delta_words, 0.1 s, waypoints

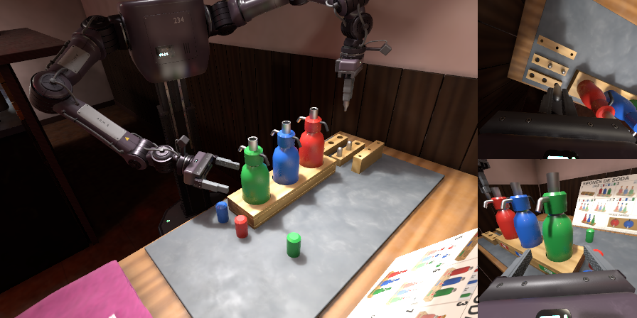R -64 463 646, 94 21 -26, -26 0 -96, 104. L 326 330 864, 0 100 -1, -53 0 -85, 16. Base. Camera 585, -4 53 85, 100 8 0

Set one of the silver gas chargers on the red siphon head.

R left 1 near 1 tipaway 0 L left 60 up 70 near 40 tipaway 0 close 7 B500500500
